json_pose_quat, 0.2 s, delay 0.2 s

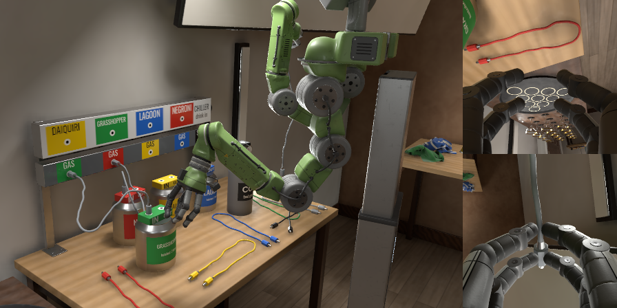R 330 -293 719, 17 -90 -40, 98 15 9, 2, tips 18 -9 148, 18 10 148, -18 12 146, -18 -9 146. L 392 461 242, 20 44 -88, -82 57 10, 34, tips 19 25 147, 18 -25 147, -18 -25 147, -18 25 147. Base. Camera -196 1420 767, 39 -88 -28, -91 -42 4
{"right": {"position": [0.330, -0.293, 0.719], "rotation": [0.439, 0.564, 0.619, -0.327], "gripper": 0.002, "thumb": [0.018, -0.009, 0.148], "index": [0.018, 0.010, 0.148], "middle": [-0.018, 0.012, 0.146], "ring": [-0.018, -0.009, 0.146]}, "left": {"position": [0.392, 0.461, 0.242], "rotation": [0.193, -0.440, 0.863, 0.154], "gripper": 0.034, "thumb": [0.019, 0.025, 0.147], "index": [0.018, -0.025, 0.147], "middle": [-0.018, -0.025, 0.147], "ring": [-0.018, 0.025, 0.147]}, "base": [0.000, 0.000, 0.000]}

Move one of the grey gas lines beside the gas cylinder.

{"right": {"position": [0.332, -0.292, 0.719], "rotation": [0.438, 0.563, 0.619, -0.328], "gripper": 0.000, "thumb": [0.018, 0.011, 0.138], "index": [0.018, -0.017, 0.133], "middle": [-0.018, -0.009, 0.135], "ring": [-0.018, 0.010, 0.136]}, "left": {"position": [0.393, 0.461, 0.241], "rotation": [0.192, -0.440, 0.864, 0.154]}, "base": [-0.045, -0.015, -0.105]}
